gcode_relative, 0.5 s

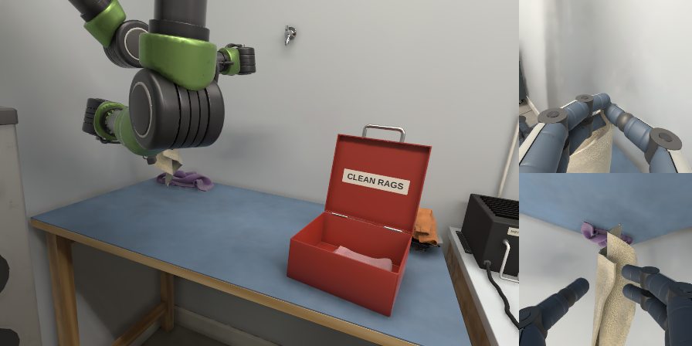R 447 126 220, 79 37 -50, -53 82 -22, 35, tips 0 -26 145, 12 25 146, -12 26 146. L 574 198 425, -58 75 -31, 74 64 17, 0, tips 0 7 145, 12 -4 147, -12 -3 147. Base. Camera -257 -481 397, 89 38 -25, 41 -91 7

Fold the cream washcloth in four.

T1 G91 G1 X19.1 Y19.8 Z-4.3 A-0.5 B-1.6 C-2.3 S21.3
T1 M100 (thumb) 0.0 1.2 -0.4
T1 M100 (index) 0.0 -0.8 -0.4
T1 M100 (middle) 0.0 -1.9 -0.2
T2 G91 G1 X0.0 Y0.0 Z0.0 A0.0 B0.0 C0.0 S0.5
